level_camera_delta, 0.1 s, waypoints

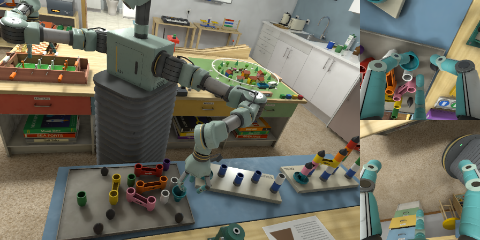R -709 528 1275, 0 100 0, 86 0 -51, 142, tips 0 -82 147, 71 41 147, -71 41 147. L 161 658 568, 0 100 0, 84 0 -54, 44, tips 0 30 146, 26 -15 147, -26 -15 146. Base. Camera 777, 10 55 83, 98 -17 0

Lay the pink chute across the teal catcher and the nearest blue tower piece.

R501499499500500500500 L422511474500492501499t500500500i500500500m500500500 B500500500
